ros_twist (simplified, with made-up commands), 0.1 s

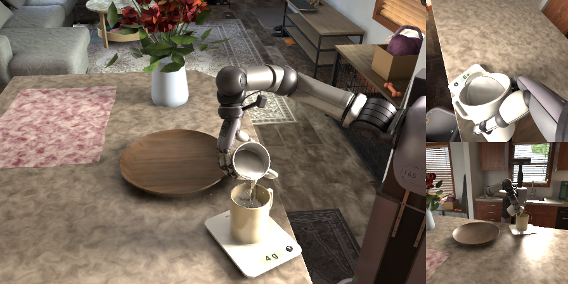R 441 -339 204, -35 45 -82, 87 -17 -46, 80, tips 12 -10 103, 16 85 105, 3 81 106, -11 80 103. Camera 1137 114 789, -66 -53 -54, -63 78 1

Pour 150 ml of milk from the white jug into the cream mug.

twist: {linear: {x: 0.000, y: 0.002, z: -0.008}, angular: {x: -0.10, y: 0.10, z: 0.00}}
gripper: {position: 0.065}
thumb: {thumb_x: 0.015, thumb_y: 0.057, thumb_z: -0.005}
index: {index_x: 0.005, index_y: -0.025, index_z: -0.007}
middle: {middle_x: -0.001, middle_y: 0.012, middle_z: 0.000}
ring: {ring_x: 0.003, ring_y: 0.013, ring_z: -0.003}
